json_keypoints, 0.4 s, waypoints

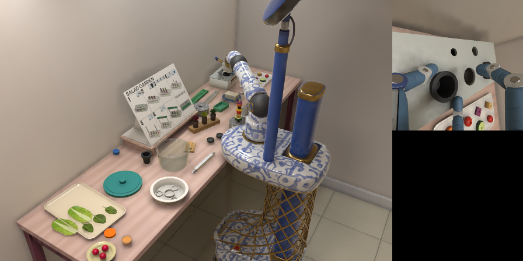R 587 -638 961, 44 -63 -64, -53 -76 38, 69, tips 0 -43 147, 35 21 147, -37 22 147. Base. Camera -552 1539 2074, 45 -71 -55, -84 -54 0
{"arm": {"points": [534.4, -562.2, 1037.5, 611.1, -604.1, 944.1, 563.8, -671.3, 977.6], "thumb": [0.0, -43.1, 146.6], "index": [35.5, 20.5, 146.7], "middle": [-36.9, 22.0, 147.1]}, "base": [0.0, 0.0, 0.000]}

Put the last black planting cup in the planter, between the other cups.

{"arm": {"points": [530.8, -554.6, 1052.6, 609.7, -593.4, 957.6, 557.9, -667.0, 994.3], "thumb": [0.0, -47.2, 146.6], "index": [40.8, 23.3, 146.8], "middle": [-40.5, 23.3, 147.1]}}
